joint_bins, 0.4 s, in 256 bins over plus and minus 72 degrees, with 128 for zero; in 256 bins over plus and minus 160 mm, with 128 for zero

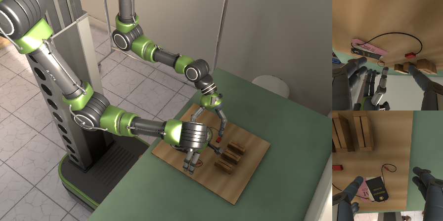R joints -16 18 84 39 -90 108, 553 -17 877, 0 0 -100, 3 -100 0, 109, tips 0 -64 146, 12 63 147, -12 63 147. L joints -1 -11 107 15 -43 -134, 523 102 878, 32 -67 -67, 85 51 -10, 90, tips 0 54 146, 12 -53 147, -12 -53 147. Torso joints 671. Base. Camera 786 -572 1865, -35 52 -78, 82 58 1

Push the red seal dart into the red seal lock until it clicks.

128 128 127 128 128 127 158 128 140 128 128 116 128 128 116 128 128 128 124 129 131 127 182 128 128 128 128 128 128 128 128 128 128 128 128 128
